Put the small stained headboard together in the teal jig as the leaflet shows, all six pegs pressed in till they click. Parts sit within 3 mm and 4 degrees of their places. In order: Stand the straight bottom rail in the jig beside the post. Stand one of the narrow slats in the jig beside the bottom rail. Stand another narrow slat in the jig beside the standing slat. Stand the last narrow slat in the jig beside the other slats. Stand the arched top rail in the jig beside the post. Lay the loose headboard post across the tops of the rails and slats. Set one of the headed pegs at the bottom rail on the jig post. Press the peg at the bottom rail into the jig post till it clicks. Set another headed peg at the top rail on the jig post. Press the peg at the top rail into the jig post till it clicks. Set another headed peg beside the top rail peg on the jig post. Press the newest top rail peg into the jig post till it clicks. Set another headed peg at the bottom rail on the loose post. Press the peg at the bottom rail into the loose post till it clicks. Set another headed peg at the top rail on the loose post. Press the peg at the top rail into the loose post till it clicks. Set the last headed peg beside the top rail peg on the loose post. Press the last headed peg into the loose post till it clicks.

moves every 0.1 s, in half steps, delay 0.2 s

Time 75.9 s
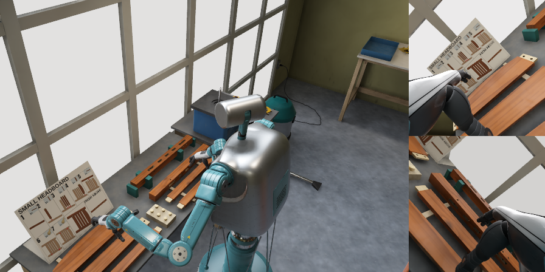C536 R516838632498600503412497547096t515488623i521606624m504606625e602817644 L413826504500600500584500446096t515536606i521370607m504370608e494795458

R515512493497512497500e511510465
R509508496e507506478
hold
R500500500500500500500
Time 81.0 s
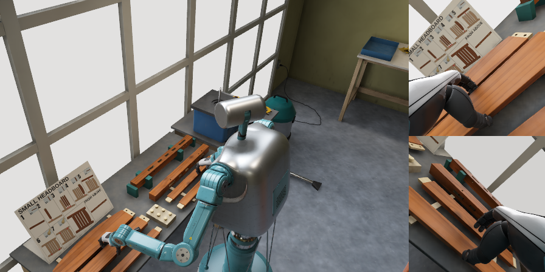C536 R521846629500600500416500554057t515511624i521583626m504583625e609819635 L413855504500600500584500446064t515492625i520414626m504414625e499804464

hold
hold
L500476510499504506500
L501454522499510513500
L504430536496516521500
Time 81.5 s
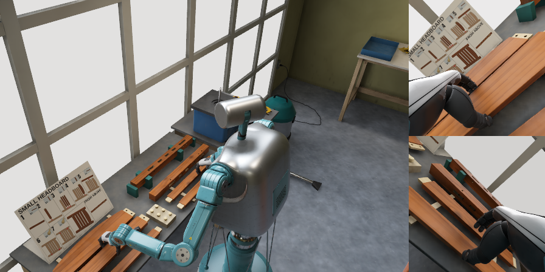C536 R521846629500600500416500554057t515511624i521583626m504583625e609819635 L413853504499600499583501445064t515492625i520414626m504414625e499803464

L506420548495522526500e507496492
L511418561494524528500
R500500500 L517422570492524528500
L520430575492522530500
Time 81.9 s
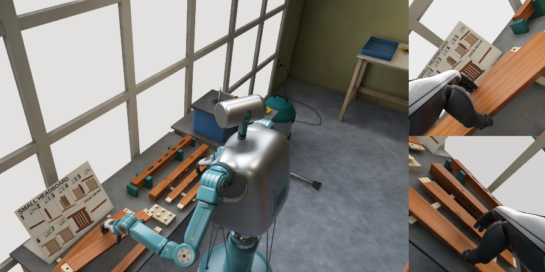C536 R521846629500600500416500554057t515511624i521583626m504583625e609819635 L413838514481598497574512433064t515492625i520414626m504414625e500802462

L523436577492522530500
L526440582492524530500
L526444584492524530500
L529446586494524530500
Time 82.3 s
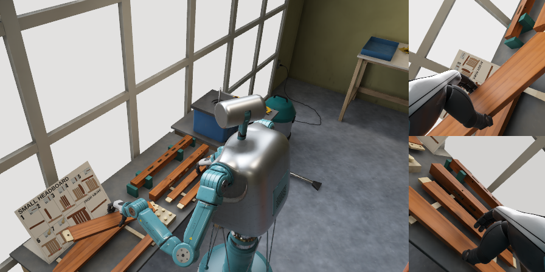C536 R521846629500600500416500554057t515511624i521583626m504583625e609819635 L417824530460591496558522421064t515493625i520414626m504414625e499803464

L529450586494524530500
L529450588495524532500
L530452590495524532500e482522547
L530452592494524530500e478522552
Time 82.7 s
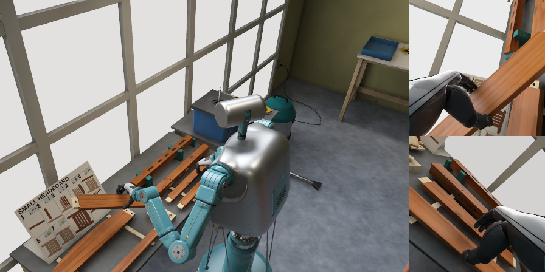C536 R521846629500600500416500554057t515511624i521583626m504583625e609819635 L422813549440580501537529412064t515493625i521414625m504414625e495806470

L530454592494522530500e475516553
L530454590495524532500e473512553
L530456590495524532500e473510555
L530458592494524530500e474508559
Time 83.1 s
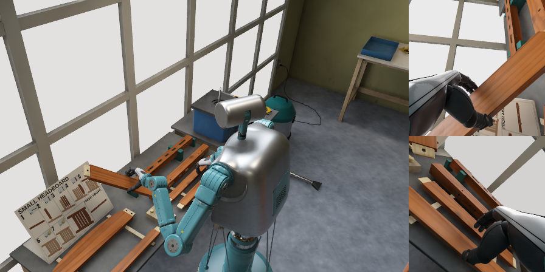C536 R521846629500600500416500554057t515511624i521583626m504583625e609819635 L428803568424565508515530406064t516493625i521414625m504414625e490810482

L529458594494524530500
L526460593495524532500
L526464593497524531500
L526466593497524531500
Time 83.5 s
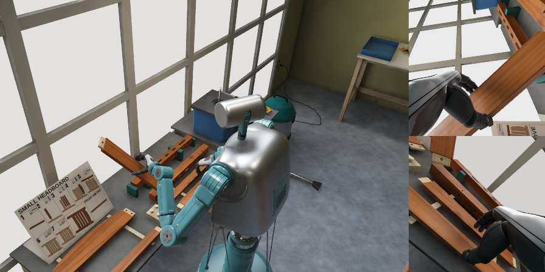C536 R521846629500600500416500554057t515511624i521583626m504583625e609819635 L433793588414547520493527404064t516493625i521414625m504414625e484811495

L526468593494524530500
L524470593494524530500
L522472593497524531500
L522474593497524531500
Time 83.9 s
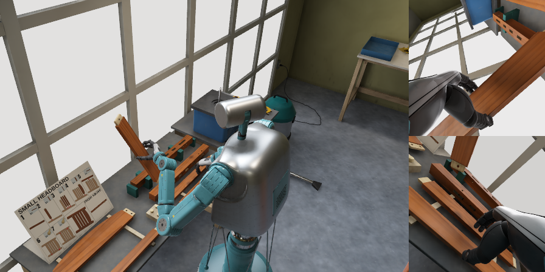C536 R521846629500600500416500554057t515511624i521583626m504583625e609819635 L438786608410528533471519406064t516493625i521414625m504414625e479809507

L522474591494524530500
L519476588494522530500
L517482580495520526500
L513488559498516519500t500461492i500526496
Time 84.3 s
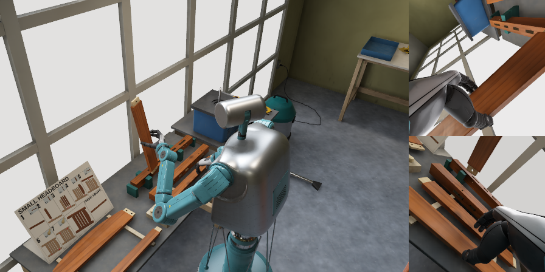C536 R521846629500600500416500554057t515511624i521583626m504583625e609819635 L443780628412509547453507412064t516493625i521414625m504414625e474804519

L506492538499512513500
L502504520499506506500
L502514510
L501522504500502500500
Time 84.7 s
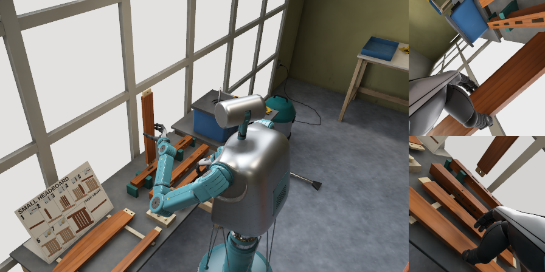C536 R521846629500600500416500554057t515511624i521583626m504583625e609819635 L445778638416501554446500416064t515493625i521414625m504414625e471800525

L500524500
L500520498
L500510498
L500504500
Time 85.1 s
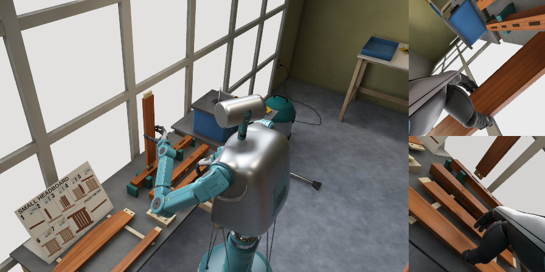C536 R521846629500600500416500554057t515511624i521583626m504583625e609819635 L445783639417501555445500417064t515493625i521414625m504414625e473802524

hold
hold
hold
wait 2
L500496498
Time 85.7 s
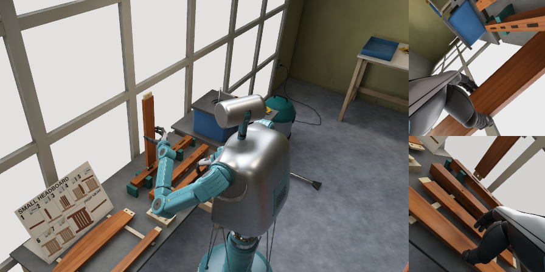C536 R521846629500600500416500554057t515511624i521583626m504583625e609819635 L445784639417501555445500417064t515493625i521414625m504414625e473803524

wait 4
L502500500
hold
hold
L500498500
hold
hold
R500518500500502500500 L498500502
R500540502 L497502505
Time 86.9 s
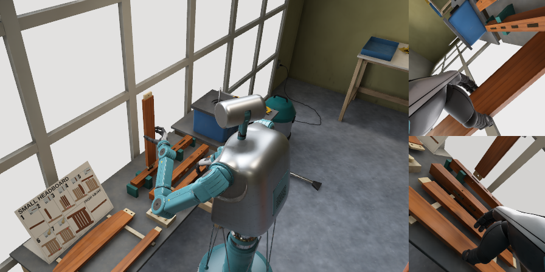C536 R521846629500600500416500554057t515511624i521583626m504583625e609819635 L445784639417501555445500417064t515493625i521414625m504414625e473802524

R500554502 L497508505
R500556502 L500516502
R500550500 L500518500
R502538500 L500518500
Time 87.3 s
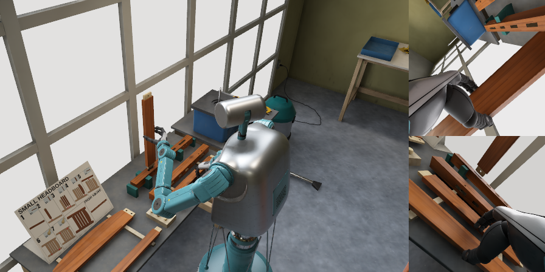C536 R521856629500600500416500555057t515511624i521583626m504583625e612818633 L444786639417501555445500417064t515493625i521414625m504414625e474803524

R500520500 L502518500500498502500
R500506500 L504520499
L504520499
L502518498
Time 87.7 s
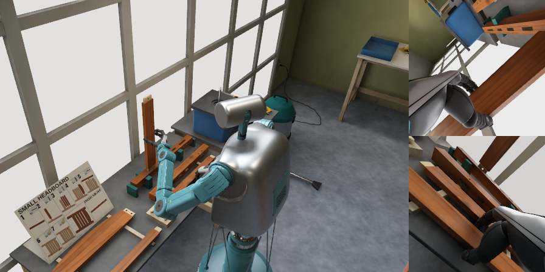C536 R521861629500600500416500555057t515511624i521583626m504583625e613818632 L445790639416500554446500416064t515493625i521414625m504414625e476806524

L502516498
L500510500
L500506500
hold
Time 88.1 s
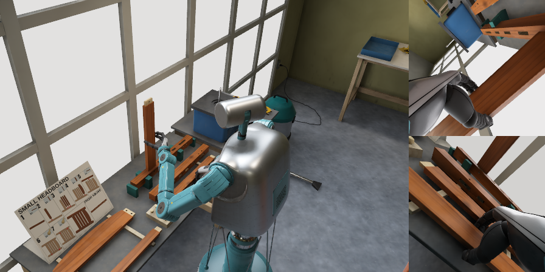C536 R521861629500600500416500555057t515511624i521583626m504583625e613818632 L445793639416500554446500416064t515493625i521414625m504414625e478807523

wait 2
Rt500504500i500498500m500498500 Lt501470496i499519498m500511499
Rt500507500i500495500m500495500 Lt500490500i500507500m500504500
Lt500501500i500499500m500499500
Rt500505500i500495500m500495500 Lt500501500i500499500m500499500
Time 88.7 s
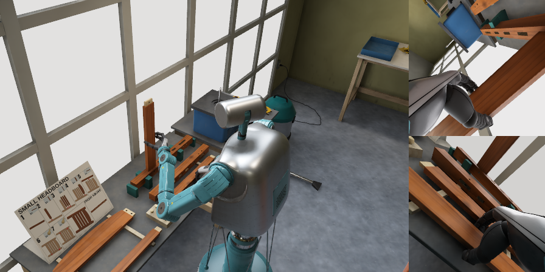C536 R521861629500600500416500555054t515512624i521582626m504582625e613818632 L445794639416500554446500416064t515493625i521414625m504414625e478807523

Rt500504500i500494500m500496500 Lt500501500i500498500m500498500
Ri500494500m500496500 Lt500501500i500498500m500498500
Rt500499500i500499500m500496500 Lt500506500i500494500m500494500
Rt500506499i500495499m500499500 Lt500510499i500490500m500490500
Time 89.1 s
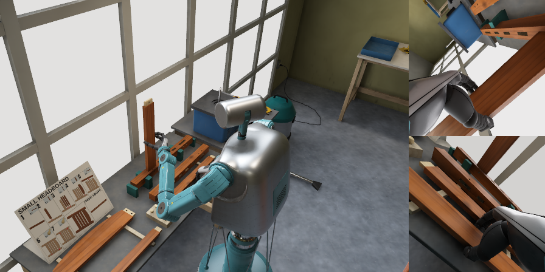C536 R521861629500600500416500555043t515518624i521576626m504576625e613818632 L445793639416500554446500416069t516496625i521412625m504412625e478807523

Rt501521496i500486497m500495499 Lt500507500i500493500m500493500
Rt503534490i499478494m500491497
Rt503537488i499476493m500489497
R500492500t503537487i499474492m500487496 L502494498t500499500
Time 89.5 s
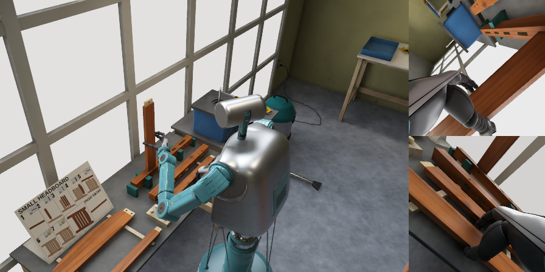C536 R521861629500600500416500555040t515519624i521574625m504575625e613818632 L445793639416500554446500416087t516505624i521403626m504403625e478807523

R500484500 L505484497
R500474500 L511470494
R498470500t504536487e494498511 L514460491
R498474500e494498510 L520458488
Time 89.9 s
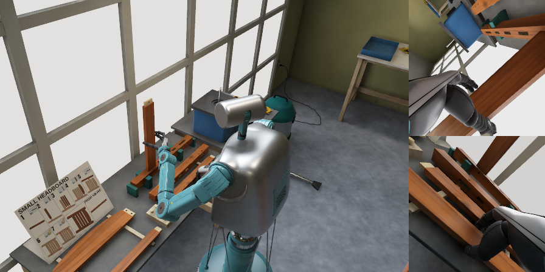C536 R521859629500600500416500555038t515521624i521574625m504575625e613818633 L446791638416500554446500416086t516504625i521403626m504403625e477806523

R500482500e497500505 L523464485
L527474482
L525484482
L516494490
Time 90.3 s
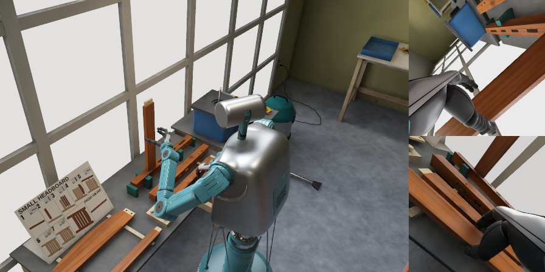C536 R521855629500600500416500555038t515521624i521574625m504575625e612818634 L450783636416500555445500416086t516504625i521403626m504403625e476805522

hold
hold
L500500500
hold
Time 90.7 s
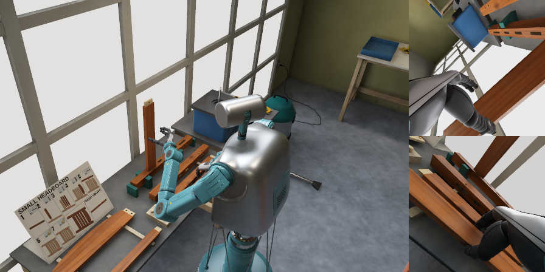C536 R521855629500600500416500555038t515521624i521574625m504575625e612818634 L453782634416500554446500416086t516504625i521403626m504403625e476806521

L498504490502496498500t500495500i500505500m500506500
L494512473502492491500t500489500i500510500m500511500
R496492501499502504500 L490522453504488483500t499489500i500511500m500512500
R488484503498508509500 L485532432505484476500t499497500i500499500m500501500
R479472507495514515500 L483538420506480472500t500491500i500505500m500503500
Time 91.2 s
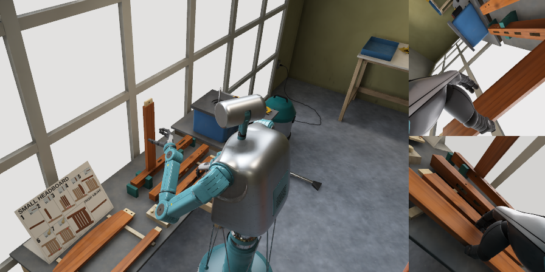C536 R521855629500600500416500555038t515521624i521574625m504575625e612818634 L452784630414503551449503414071t516496625i521410626m504411625e479809518

R469460509494518522500 L479542412506478470500t500499500i500502500
R464452512493522526500 L479542412508476470500t500497500m500505500
R460450513494524528500 L479542411508476470500t500498500i500501500m500501500
R461450510494526530500 L479542411507476468500t501482498i500511499m500505499
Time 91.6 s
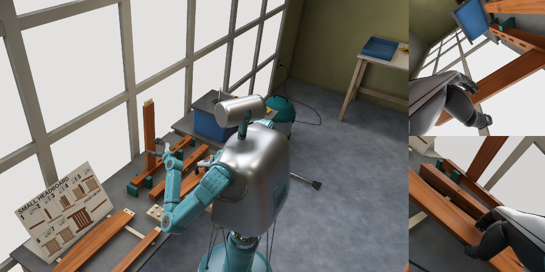C536 R515848631487599497423492563038t515521624i521574625m504575625e610820630 L448793613410519539463516408061t515490625i521415626m504415625e488815505

R461448510494526530500 L477542411505476468500t500500499i500501500m500501500
R461448510494524530500e478512472 L479542411506476470500t500504500i500499500e546510447
R462450512494524530500e476510473 L479542411506476470500i500496500e546506447
R466450512494524530500e476510466 L479542412505476468500e542500448
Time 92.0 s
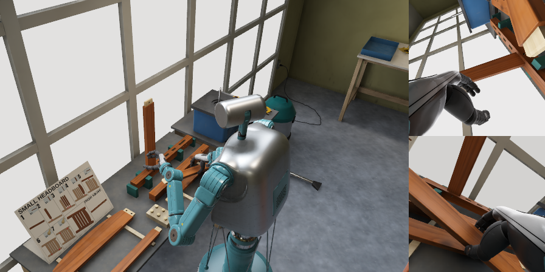C536 R506837633466594496439481577038t515521624i521574625m504575625e606822624 L443802593411538526484527405050t515483624i521419626m504418625e498817493

R470448511494526530500e475508469 L479542412507476468500t500501500
R472448512494526530500e474504491 L479542412508476470500
R474446512495524532500e472502514 L479542411506478470500
R476446511495522532500e473500526 L480540410505478468500
